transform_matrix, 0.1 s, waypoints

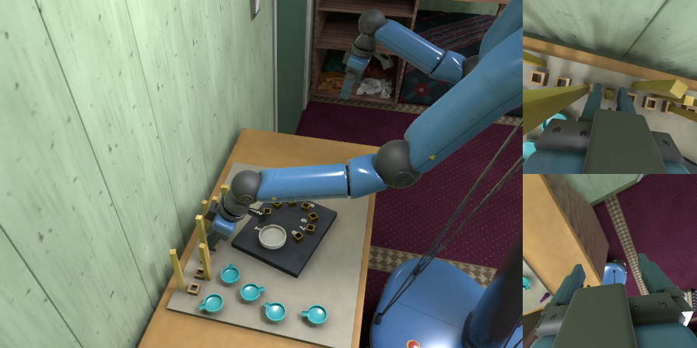R 523 -200 153, 17 0 -98, 0 -100 0, 94. L 644 455 52, 45 14 -88, 29 -96 0, 29. Camera 175 1003 935, 36 -63 -69, -88 -47 -3
right matrix: 0.985 0.004 0.174 0.523 0.003 -1.000 0.003 -0.200 0.174 -0.003 -0.985 0.153; gripper: 0.094
left matrix: 0.844 0.290 0.451 0.644 0.255 -0.957 0.140 0.455 0.472 -0.003 -0.882 0.052; gripper: 0.029

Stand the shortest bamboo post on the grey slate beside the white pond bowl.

right matrix: 0.985 0.004 0.174 0.524 0.003 -1.000 0.004 -0.200 0.174 -0.003 -0.985 0.154
left matrix: 0.844 0.290 0.450 0.644 0.255 -0.957 0.139 0.455 0.472 -0.003 -0.882 0.053; gripper: 0.000
